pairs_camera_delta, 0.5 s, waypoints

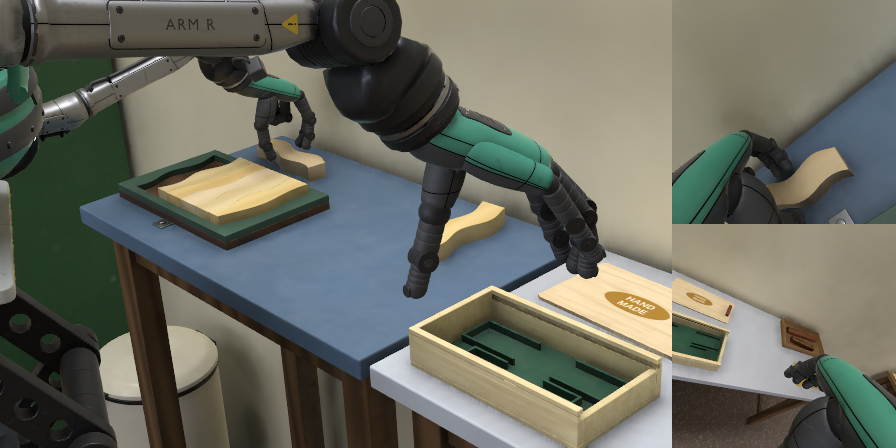R 113 30 804, 8 91 41, 96 -18 22, 96, tips 15 -12 123, 21 106 124, 4 106 125, -13 107 122, -28 104 102. L -76 -121 1732, 12 89 45, -78 36 -51, 44, tips 15 -17 124, 24 -76 126, 7 -76 125, -10 -40 66, -21 -39 60. Base. Camera 638, -8 -91 -41

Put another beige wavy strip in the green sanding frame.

R: position x=+0 y=+0 z=+0 | L: position x=+3 y=+11 z=+5 rotation rx=+0.1 ry=-0.1 rz=-0.2 grip=-17 thumb thumb_x=+0 thumb_y=-7 thumb_z=+0 index index_x=+0 index_y=+11 index_z=+0 middle middle_x=+0 middle_y=+10 middle_z=+0 ring ring_x=+0 ring_y=+0 ring_z=-1 little little_x=+0 little_y=+0 little_z=+0 | base forward=+0 left=+0 turn_left=+0.0
